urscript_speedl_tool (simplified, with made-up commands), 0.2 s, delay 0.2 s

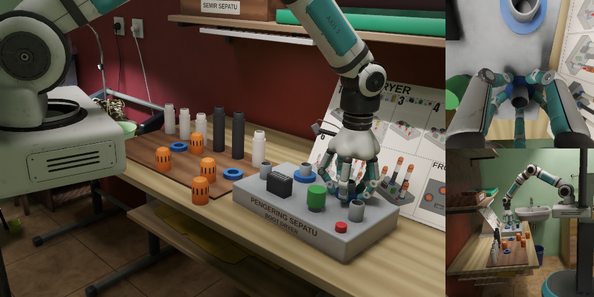R 281 422 815, 0 100 0, 98 0 -19, 47, tips 0 -32 147, 29 -9 147, 18 26 147, -18 25 147, -29 -9 146. Base. Camera 1254, 0 37 93, 100 -1 0

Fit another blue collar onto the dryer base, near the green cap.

speedl(in_tool([0.000, 0.000, 0.000, 0.00, 0.00, 0.00]), a=5)
rq_move(161)
set_thumb([0.000, -0.029, 0.000])
set_index([0.029, -0.013, 0.001])
set_middle([0.018, 0.023, 0.001])
set_ring([-0.019, 0.023, 0.001])
set_little([-0.028, -0.013, 0.002])
set_base([0.000, 0.000, 0.00])
